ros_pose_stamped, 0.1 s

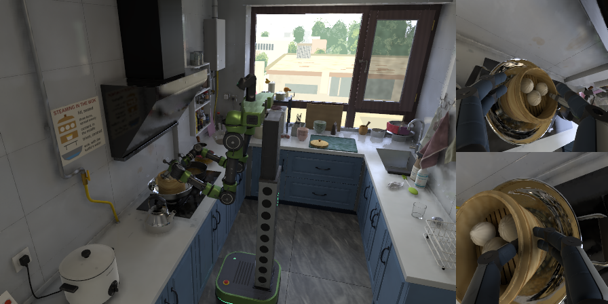R 605 -96 401, 55 23 -80, -7 -94 -32, 5, tips 0 -11 144, 12 8 146, -12 14 145. L 582 122 528, 73 -44 -52, -10 -82 56, 82, tips 0 50 145, 12 -49 146, -12 -49 147. Base. Camera -316 1833 1437, 24 -89 -38, -97 -26 0
right_pose: {position: {x: 0.6053, y: -0.0963, z: 0.4009}, orientation: {x: -0.945, y: 0.081, z: -0.279, w: 0.147}}
right_gripper: {position: 0.0052}
right_thumb: {thumb_x: 0.0000, thumb_y: -0.0113, thumb_z: 0.1438}
right_index: {index_x: 0.0115, index_y: 0.0083, index_z: 0.1457}
right_middle: {middle_x: -0.0115, middle_y: 0.0136, middle_z: 0.1447}
left_pose: {position: {x: 0.5815, y: 0.1219, z: 0.5280}, orientation: {x: 0.869, y: 0.073, z: 0.397, w: 0.287}}
left_gripper: {position: 0.0821}
left_thumb: {thumb_x: 0.0000, thumb_y: 0.0503, thumb_z: 0.1452}
left_index: {index_x: 0.0115, index_y: -0.0489, index_z: 0.1465}
left_middle: {middle_x: -0.0115, middle_y: -0.0488, middle_z: 0.1467}
base: {forward: 0.0000, left: 0.0000, turn_left: 0.000}

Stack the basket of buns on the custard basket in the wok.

right_pose: {position: {x: 0.6057, y: -0.0963, z: 0.4010}, orientation: {x: -0.945, y: 0.082, z: -0.279, w: 0.150}}
right_gripper: {position: 0.0000}
right_thumb: {thumb_x: 0.0000, thumb_y: 0.0160, thumb_z: 0.1274}
right_index: {index_x: 0.0115, index_y: -0.0109, index_z: 0.1366}
right_middle: {middle_x: -0.0115, middle_y: -0.0090, middle_z: 0.1332}
left_pose: {position: {x: 0.5816, y: 0.1218, z: 0.5280}, orientation: {x: 0.869, y: 0.073, z: 0.397, w: 0.287}}
left_gripper: {position: 0.0823}
left_thumb: {thumb_x: 0.0000, thumb_y: 0.0501, thumb_z: 0.1452}
left_index: {index_x: 0.0115, index_y: -0.0492, index_z: 0.1465}
left_middle: {middle_x: -0.0115, middle_y: -0.0485, middle_z: 0.1467}
